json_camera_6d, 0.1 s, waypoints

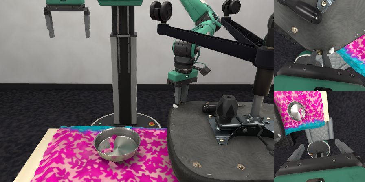R -227 -193 725, 0 91 41, -100 0 1, 110. L 174 34 851, 0 91 41, -85 22 -48, 22. Camera 465, 0 -91 -41
{"right": {"position": [-0.227, -0.193, 0.725], "rotation": [-0.007, 0.408, -0.913, -1.000, -0.005, 0.006], "gripper": 0.110}, "left": {"position": [0.174, 0.034, 0.851], "rotation": [0.525, 0.345, -0.778, -0.851, 0.215, -0.479], "gripper": 0.022}}

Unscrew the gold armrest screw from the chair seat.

{"right": {"position": [-0.227, -0.193, 0.725], "rotation": [-0.007, 0.407, -0.913, -1.000, -0.005, 0.006], "gripper": 0.110}, "left": {"position": [0.174, 0.034, 0.850], "rotation": [0.112, 0.403, -0.908, -0.994, 0.048, -0.101], "gripper": 0.008}}
